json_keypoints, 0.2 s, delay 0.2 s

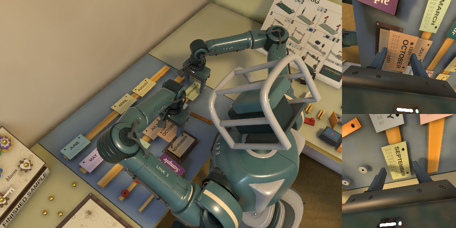R 421 -279 43, 0 -1 -100, 100 0 0, 67. L 337 1 104, 1 0 -100, 100 0 1, 59. Base. Camera -52 549 1055, 36 -50 -79, -79 -61 3
{"right": {"points": [420.8, -277.2, 162.6, 377.8, -279.1, 42.4, 465.0, -278.9, 42.8]}, "left": {"points": [336.2, 0.4, 223.9, 376.8, 0.7, 104.2, 297.5, 0.4, 103.6]}, "base": [0.0, 0.0, 0.000]}

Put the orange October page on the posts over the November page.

{"right": {"points": [420.9, -277.2, 162.6, 378.0, -279.0, 42.3, 465.2, -278.8, 42.8]}, "left": {"points": [296.9, -15.6, 211.5, 336.7, -15.6, 91.6, 257.8, -15.8, 91.4]}, "base": [-0.1, 0.0, 0.000]}
